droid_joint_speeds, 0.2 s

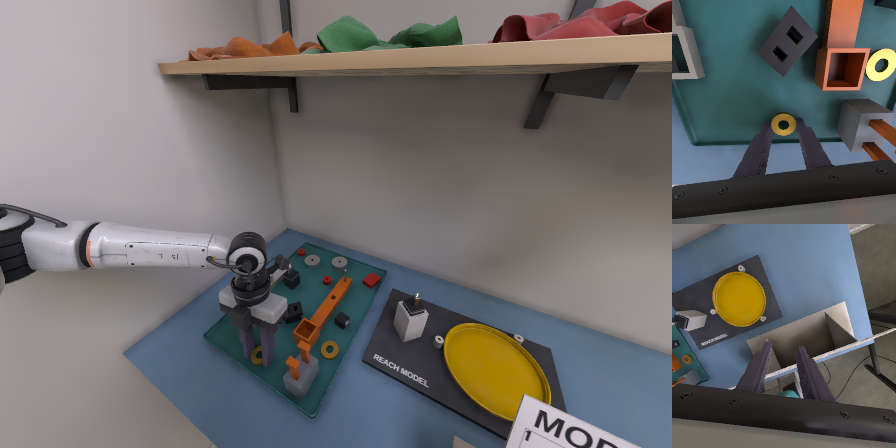R joints 142 64 -108 114 -57 108 -87, 334 -298 323, 0 0 -100, -65 -76 1, 40. L joints 92 60 -109 116 -89 80 -128, 351 276 20, -17 1 -99, -5 -100 0, 39. Torso joints 339. Base. Camera 155 29 529, 80 27 -54, 32 -95 0

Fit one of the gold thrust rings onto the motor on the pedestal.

[0.00, 0.00, 0.00, 0.00, 0.00, 0.00, 0.00, 0.68, 0.00, 0.00, 0.00, 0.00, 0.00, 0.00, 0.00, 0.77, 0.000, 0.000, 0.000, 0.00]
